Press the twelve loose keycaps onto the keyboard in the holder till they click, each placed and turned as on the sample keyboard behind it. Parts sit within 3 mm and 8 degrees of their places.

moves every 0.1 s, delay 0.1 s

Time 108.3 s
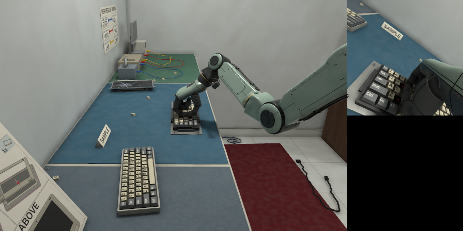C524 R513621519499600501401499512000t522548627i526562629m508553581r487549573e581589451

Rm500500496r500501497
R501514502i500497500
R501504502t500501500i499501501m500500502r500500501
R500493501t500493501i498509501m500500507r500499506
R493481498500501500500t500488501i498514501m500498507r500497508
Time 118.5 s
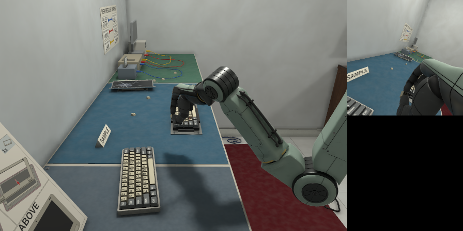C524 R500594458464590523485470594003t522539629i524569631m508554576r487551567e590611400

hold
hold
hold
R500501500 B500499499
B499499495
B497499489
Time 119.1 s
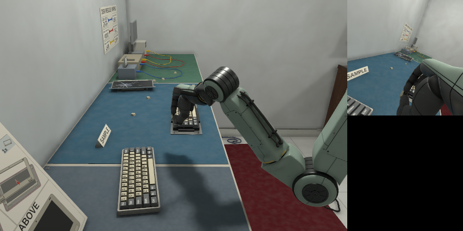C524 R501594458465591523486470594003t522539629i524569631m508554576r487551567e590611400

B494499481
B491499472
R500502503 B490500462
B488500455
B485500449
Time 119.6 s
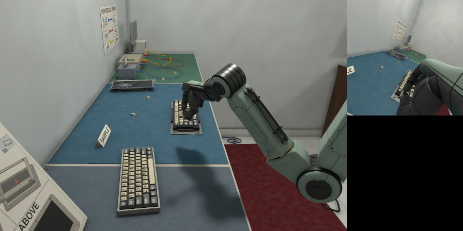C524 R513593471467591527495470595003t522539629i524569631m508554576r487551567e595611404

R496504499500500500500 B484500442
B483501437
B481501435
B479501432
R505497495 B478501428
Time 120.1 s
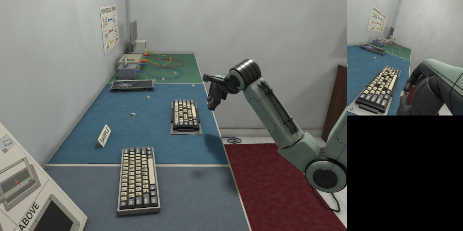C524 R537595492473591532512470595003t522539629i524569631m508554576r487551567e606611408

B478502425
B478502424
B478502426
B478502427
B478502428
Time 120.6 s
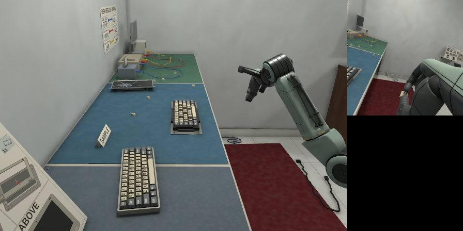C524 R578594510482591538536470588003t522539629i524569631m508554576r487551567e622611413

B478502431
B479502434
B481502438
B483502444
B484502451
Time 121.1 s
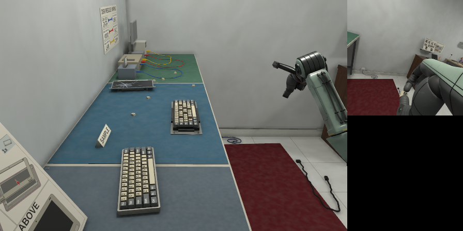C524 R619594519491590542557470577003t522539629i524569631m508554576r487551567e639611413

B486502457
R499502503 B488501464
B490501471
B492501478
B495501485
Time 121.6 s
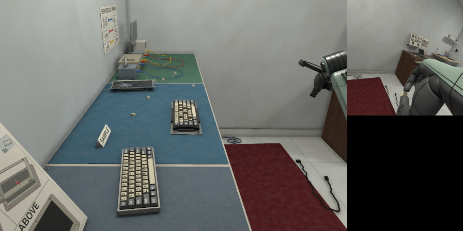C524 R645594519497590543567470568003t522539629i524569631m508554576r487551567e648611413

R500501500 B497501492
B500501497
B506501496
B513501491
B520501484
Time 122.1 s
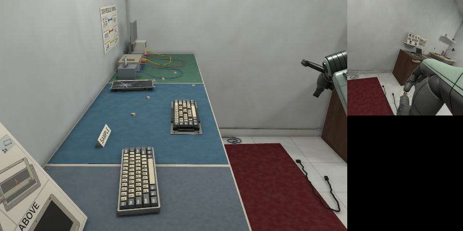C524 R648594522499590543569470566003t522539629i524569631m508554576r487551567e649611416

B526501478
B532500472
B539500467
R499502502 B545499464
B549499460
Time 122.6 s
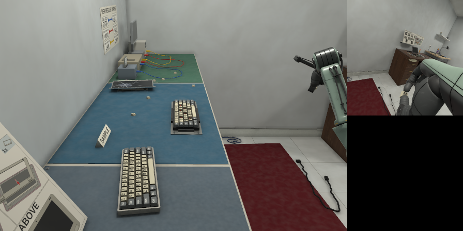C524 R651594536503590543575470559003t522539629i524569631m508554576r487551567e644611428

B555499459
R510503501 B558498452
B559497450
B560497449
B562497450
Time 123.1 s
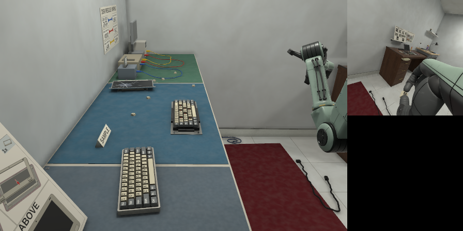C524 R661594562510590542584470546003t522539629i524569631m508554576r487551567e636611456

B562497450
B562497450
B561497451
B558497454
B556497456
